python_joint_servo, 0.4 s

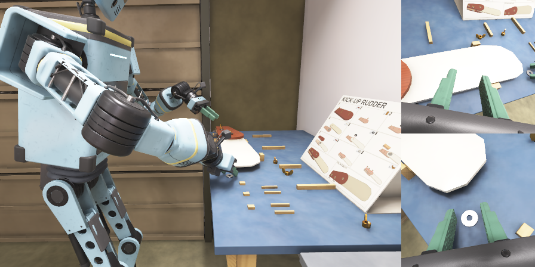R joints 72 42 -96 101 -141 22 29, 492 -76 20, 46 62 -64, 80 -60 1, 37. L joints 21 43 -18 134 -147 66 21, 451 215 168, 75 -35 -57, -42 -91 0, 35. Torso joints 506. Base. Camera 410 -890 348, -2 97 -23, 100 2 -2
right.servo_j([1.258, 0.727, -1.676, 1.755, -2.455, 0.389, 0.512])
right.gripper.move(0.037)
left.servo_j([0.358, 0.759, -0.315, 2.345, -2.569, 1.151, 0.362])
left.gripper.move(0.035)
torso.move(0.506)
base.move(0.000, 0.000, 0.000)

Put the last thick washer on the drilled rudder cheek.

right.servo_j([1.248, 0.720, -1.670, 1.741, -2.443, 0.390, 0.491])
left.servo_j([0.360, 0.759, -0.315, 2.344, -2.568, 1.151, 0.362])
